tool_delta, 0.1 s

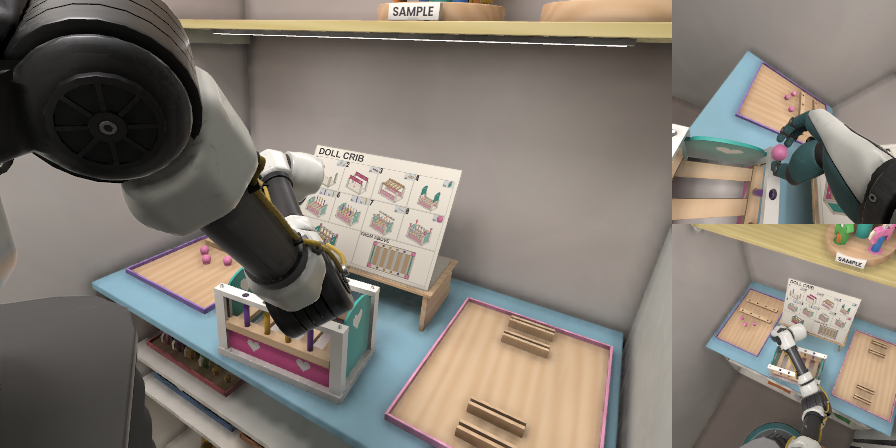R -141 423 822, 0 100 0, -70 0 71, 30, tips 15 25 125, 24 69 126, 6 69 125, -10 40 66, -21 39 60. Base. Camera 601, 1 40 92, 100 -3 0

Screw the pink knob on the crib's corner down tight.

R500500500500500500494t500506500i500494500m500495500r500500499l500500500 B500500500
